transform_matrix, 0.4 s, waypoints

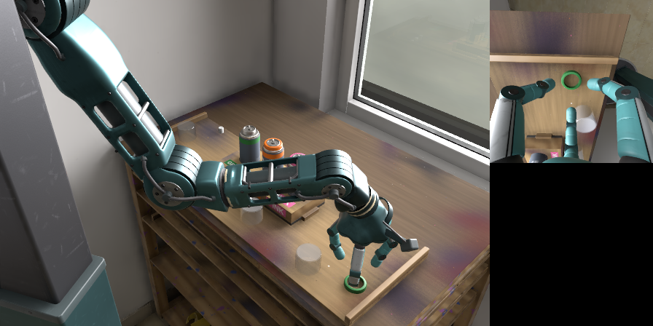R 201 -467 65, 0 0 -100, -52 86 0, 60, tips 0 -38 152, 33 19 153, -33 19 152. Base. Camera -454 -481 769, 76 27 -59, 32 -95 -2
matrix: -0.856 -0.516 0.001 0.201 -0.516 0.856 0.002 -0.467 -0.002 0.001 -1.000 0.065; gripper: 0.060; thumb: 0.000 -0.038 0.152; index: 0.033 0.019 0.153; middle: -0.033 0.019 0.152
base: 0.000 0.000 0.000

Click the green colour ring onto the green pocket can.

matrix: -0.864 -0.503 0.001 0.199 -0.503 0.864 -0.004 -0.469 0.001 -0.004 -1.000 0.065; gripper: 0.061; thumb: 0.000 -0.039 0.152; index: 0.034 0.019 0.153; middle: -0.034 0.019 0.152
